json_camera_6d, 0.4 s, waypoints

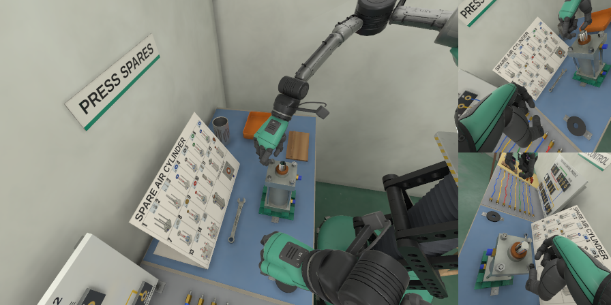R 134 22 682, 11 67 73, -69 58 -43, 10, tips 17 29 106, 18 65 108, 6 44 74, -10 40 66, -21 39 60. L 112 227 449, 9 66 75, 76 44 -48, 8, tips 18 -31 107, 18 -63 108, 6 -44 74, -10 -40 66, -22 -39 59. Base. Camera 729, -10 -67 -74
{"right": {"position": [0.134, 0.022, 0.682], "rotation": [0.716, 0.458, -0.526, -0.689, 0.583, -0.431], "gripper": 0.010, "thumb": [0.017, 0.029, 0.106], "index": [0.018, 0.065, 0.108], "middle": [0.006, 0.044, 0.074], "ring": [-0.010, 0.040, 0.066], "little": [-0.021, 0.039, 0.060]}, "left": {"position": [0.112, 0.227, 0.449], "rotation": [0.641, -0.614, 0.460, 0.762, 0.436, -0.479], "gripper": 0.008, "thumb": [0.018, -0.031, 0.107], "index": [0.018, -0.063, 0.108], "middle": [0.006, -0.044, 0.074], "ring": [-0.010, -0.040, 0.066], "little": [-0.022, -0.039, 0.059]}, "base": [0.000, 0.000, 0.000]}

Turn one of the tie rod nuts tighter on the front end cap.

{"right": {"position": [0.134, 0.024, 0.683], "rotation": [0.750, 0.420, -0.511, -0.652, 0.602, -0.461], "gripper": 0.007, "thumb": [0.017, 0.032, 0.105], "index": [0.018, 0.062, 0.107], "middle": [0.006, 0.043, 0.073], "ring": [-0.010, 0.040, 0.066], "little": [-0.021, 0.039, 0.059]}, "left": {"position": [0.111, 0.227, 0.450], "rotation": [0.643, -0.613, 0.459, 0.760, 0.437, -0.480], "gripper": 0.008, "thumb": [0.019, -0.030, 0.107], "index": [0.018, -0.064, 0.108], "middle": [0.006, -0.044, 0.074], "ring": [-0.010, -0.040, 0.066], "little": [-0.022, -0.039, 0.059]}, "base": [0.000, 0.000, 0.000]}
